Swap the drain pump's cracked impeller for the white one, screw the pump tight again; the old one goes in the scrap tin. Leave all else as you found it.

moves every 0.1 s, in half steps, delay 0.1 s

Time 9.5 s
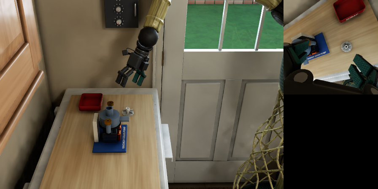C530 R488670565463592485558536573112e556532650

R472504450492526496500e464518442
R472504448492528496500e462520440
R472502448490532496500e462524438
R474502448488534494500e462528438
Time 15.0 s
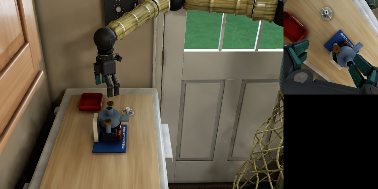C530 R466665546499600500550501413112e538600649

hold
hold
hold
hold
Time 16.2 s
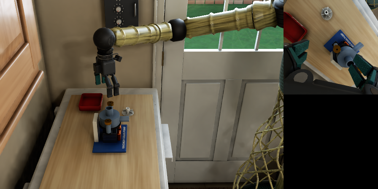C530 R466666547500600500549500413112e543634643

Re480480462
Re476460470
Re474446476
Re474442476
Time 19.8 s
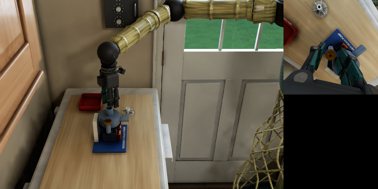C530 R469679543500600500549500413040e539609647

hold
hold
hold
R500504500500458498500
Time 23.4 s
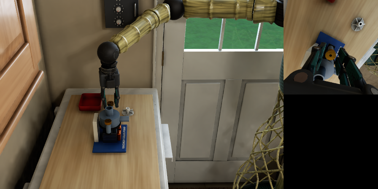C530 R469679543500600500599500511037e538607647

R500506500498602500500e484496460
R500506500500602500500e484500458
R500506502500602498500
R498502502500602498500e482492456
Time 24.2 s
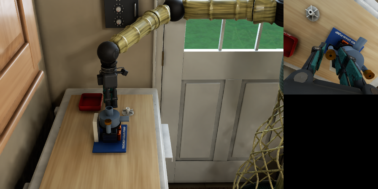C530 R469679543500600500516500401037e539609647

R498504502498602500500e482492458
R500502502500602498500e484498458
R500504502500602498500
R498504500498600500500e484496460
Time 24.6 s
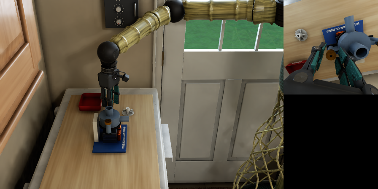C530 R469678543500600500443500418037e539610647

R498504500498598500481
R500504500500558498500
R498504502500504500500e480494454
R500504500500452500500e484494460
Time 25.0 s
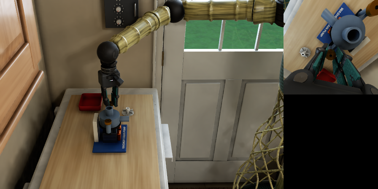C530 R469678543500600500409500458023e539611647

R500504502500416500500
R500504500500400500500e480482456
R498504500500398500500e482486458
R498504500500396500500e482486458
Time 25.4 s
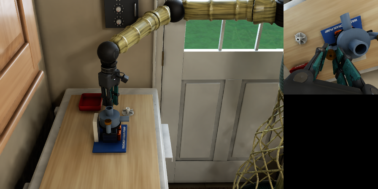C530 R469678543500600500449500414023e539610647

R498504500500396500500e482486458
R498504500500398500500
R498504500500398500500e482484458
R500504500500398500500e480488454
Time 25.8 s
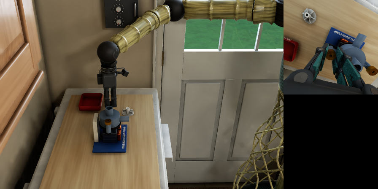C530 R469678543500600499523499403023e539609647

R500504500502398500500e482488456
R500504500502396500500
R500504500500396500500e482484458
R500504500500398500500
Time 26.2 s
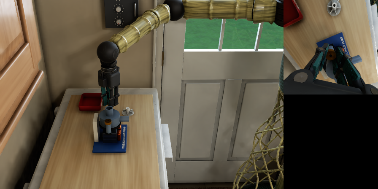C530 R469678543500600500584500446023e538608647

R500504500500398500500e482486458
R500504500500398500500e482486458
R500504500500398500500e484488460
R500504500500398500500
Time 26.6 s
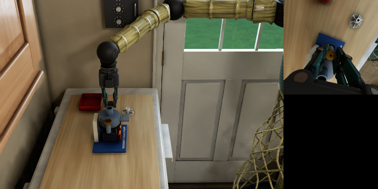C530 R469678543500600500598500518023e538607647

R500504500500398500500e484486460
R500504500500398500500
R500504500500396500500e484488460
R500504500500396500500
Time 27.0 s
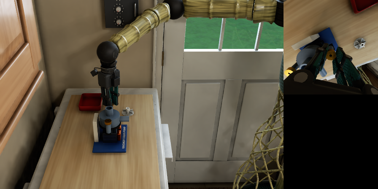C530 R469678543500600500559500581023e538606647

R500504500500398500500e484488460
R500504500500398500500
R500504500500398500500e484488460
R500504500500424500500
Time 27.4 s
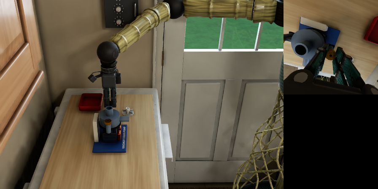C530 R469678543500600500487500599023e538606647

R500504500500464500500
hold
hold
R500504500500514500514
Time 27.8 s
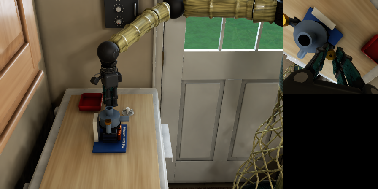C530 R469678543500600500462500593023e538605647

R500504500500532500500
R500504500500560498500e484496458
R498504502500588498500
R498506502500600500500e482494456
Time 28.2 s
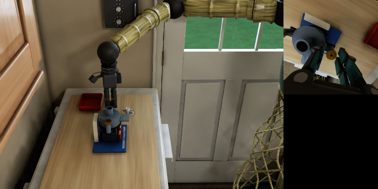C530 R469678542500600500494500600037e538606647

R496502502500602500500
R498504502498602500500e484496460
R498502500498602500500
R500506500500602500500e484496458
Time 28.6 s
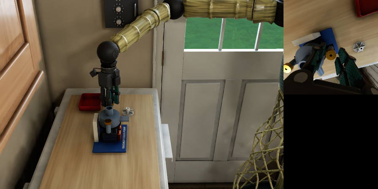C530 R469678543500600500565500576037e538606647

R498502500500602500500
R498504500500602498500e484494458
R498504502498602498500
R498504502498602500500e484496460
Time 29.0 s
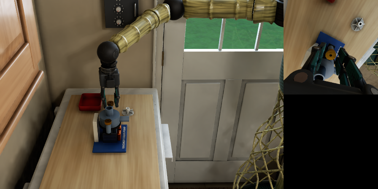C530 R469678542500600500599500511037e538607647

R498504502500602500500
R500504500500602498500e482492456
R500504500500602498500e482494456
R500506500500602500500e484498458
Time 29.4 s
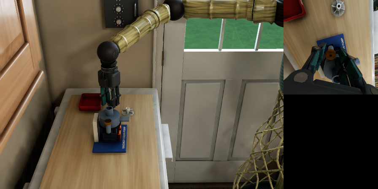C530 R469678543500600500579500439037e538608647

R498504502500602500500
R498504502498602500500e482492458
R498502500498602500500e484498460
R498504500500602498500
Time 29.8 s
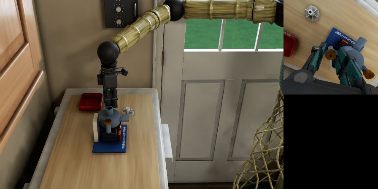C530 R469678543500600500516500401037e539609647

R498504502500602498500e484494458
R498504502500600500500
R500504502500600500500e482498456
R498502500498602500500
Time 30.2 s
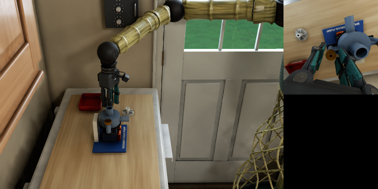C530 R469678543500600500444500417037e539610647

R498506500498600500481e482500456
R498504500500558498500
R500506500500504498500
R498502502500452500500
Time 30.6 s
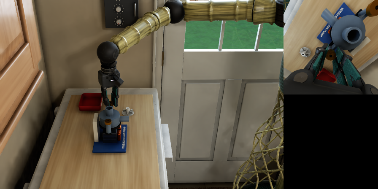C530 R469679543501600500409501458023e539611647

R500502502500416500500e482488458
R500502502500400500500
R498502500498398500500e480484456
R498502500500398500500e482486458
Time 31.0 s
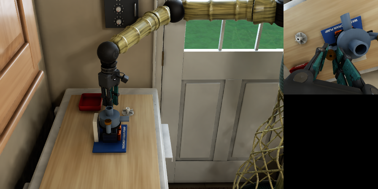C530 R469679543500600500450500413023e539610647

R498502500500398500500
R498502500500398500500e482484458
R498502500500398500500
R498502500500398500500e482484458
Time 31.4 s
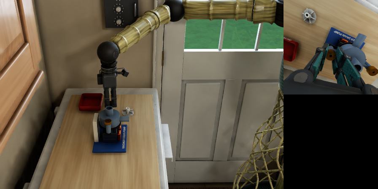C530 R469679543500600500523500403023e539609647

R498502500500398500500e482486458
R498502500500398500500e482484458
R498502500500396500500e480484454
R500502500500396500500e480486454
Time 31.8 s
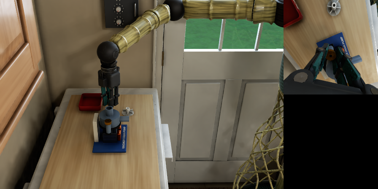C530 R469678543500600500584499445023e538608647

R500502500500398500500
R500502500500398500500e482484458
R500502500500398500500
R500502500500398500500e484488460
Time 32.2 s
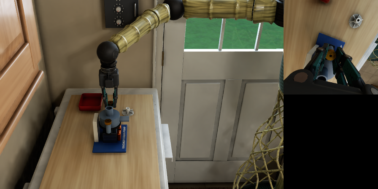C530 R469678543500600500598500518023e538607647

R500502500500398500500
R500502500500398500500e484486460
R500502500500396500500e484488460
R500502500500396500500
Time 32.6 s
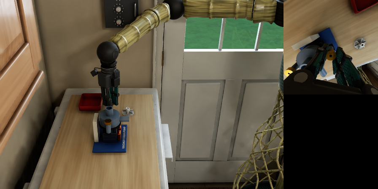C530 R469678543500600500559500581023e538606647

R500502500500398500500e484486460
R500502500500398500500
R500502500500398500500e482484458
R500502500500424500500
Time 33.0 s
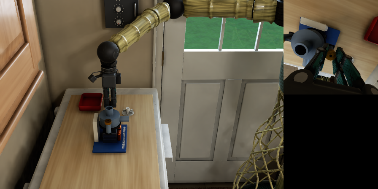C530 R469678543500600500487500599023e538606647

R500502500500464500500
hold
hold
R500502500500514498514e482496454
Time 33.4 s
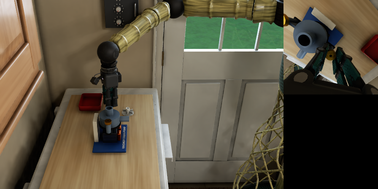C530 R469678543500600500462500593023e538605647

R500502500500532498500
R498502502500560500500
R498504502500586500500e484490460
R498504502500600500500
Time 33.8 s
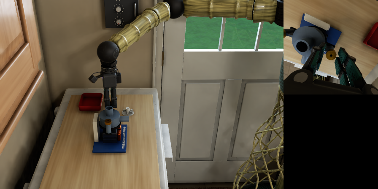C530 R469678543500600500494500600037e538605647

R498506502500602500500e484498458
R498504500498602500500
R500506500498602498500e482494456
R498502500500602498500e484494458
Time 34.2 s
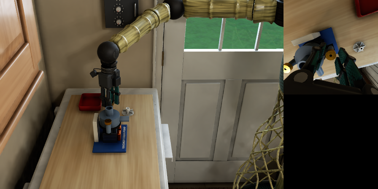C530 R469678543500600500564500576037e538607647

R498504502500602500500
R498502502500602500500e484492460
R500502502500602500500
R500504500498602500500e484494460
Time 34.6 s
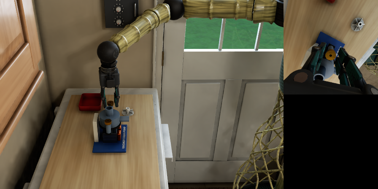C530 R469678543500600500599500511037e538607647

R498504500498602500500
R498506502500602498500e484496458
R498504502500602498500
R498506500500602498500e482498454
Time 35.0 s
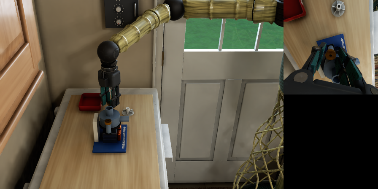C530 R469678543500600500579500439037e538608647

R498502500500602500500
R500506500500602500500e484498458
R498502500498602500500
R498504502498602500500e484498460
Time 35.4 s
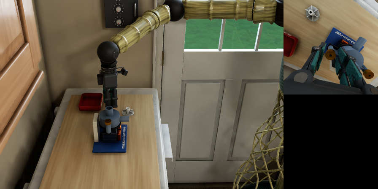C530 R469678543500600500516500401037e539609647

R498502502500602500500
R500506502500602498500e482496456
R498502500498602498500
R498504500498602500500e482498456
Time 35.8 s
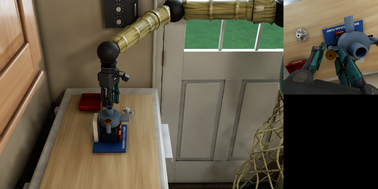C530 R469678543500600500443500418037e539610647

R498502500500598500481
R500506502500556500500
R498506502500502500500e482496456
R500506502500452498500e482494456
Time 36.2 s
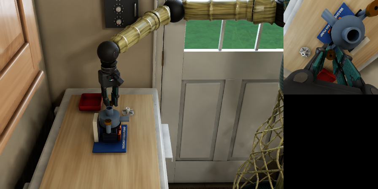C530 R469678543500600500410500457023e539610647

R500506502500418498500
R500504500500400500500e480484456
R498504500500398500500
R498504500500396500500e482486458
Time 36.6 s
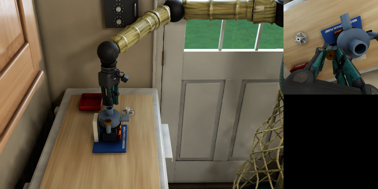C530 R469678543500600500449500414023e539610647

R498504502500396500500e482486458
R498504502500398500500e482488458
R498504500500398500500
R498504500500398500500e480488454
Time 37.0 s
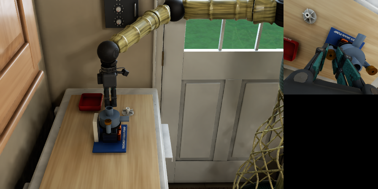C530 R469678543500600500523500403023e539609647

R498504500500398500500
R498504500500398500500e480486454
R498504500500398500500
R500504500500398500500e482484458
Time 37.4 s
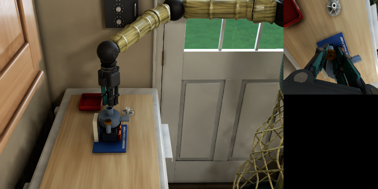C530 R469678543500600500584499445023e539608647

R500504500500398500500e480488454
R500504500500398500500e480488454
R500504500500396500500e480486454
R500504500500396500500
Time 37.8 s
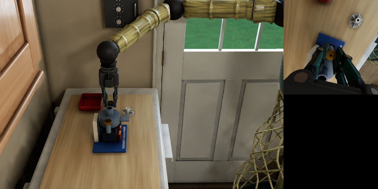C530 R469678543501600500598499518023e538607647

R500504500500398502500e482486458
R500504500500398500500
R500504500500398500500e484488460
R500504500500398500500
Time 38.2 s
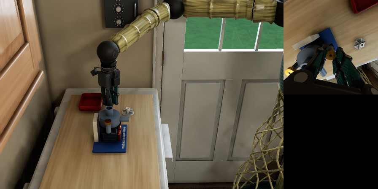C530 R469678543500600500559500581023e538606647

R500504500500398500500e484488460
R500504500500398500500
R500504500500398498500e482488456
R500504500500424498500
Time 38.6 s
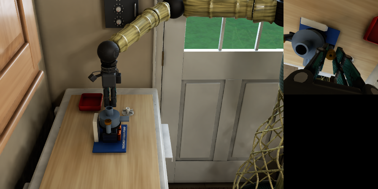C530 R469678543500600500487500599023e538605647

R500506500500464500500
hold
hold
R500506500500512498514
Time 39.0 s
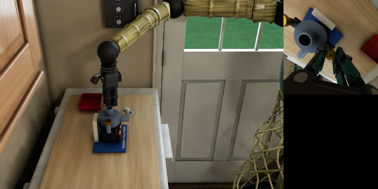C530 R469678543500600500463500593023e538605647

R500506500500530498500e484494458
R500504500500562498500
R498502502500588500500e482492456
R498502502500600500500
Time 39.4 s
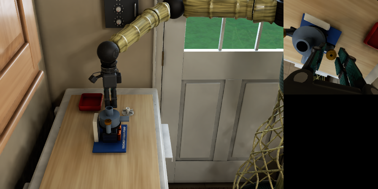C530 R469678542500600500494500600037e538605647

R498506502498602500500e484496460
R496504502498602500500
R498506502500602498500e484494458
R498502500500602498500
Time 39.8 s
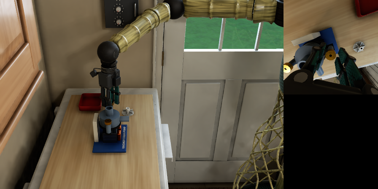C530 R469678543500600500565500576037e538606647

R500504500500602500500e482494456
R498502500500602500500
R498504502500602500500e482494456
R498502500498602500500e484496460
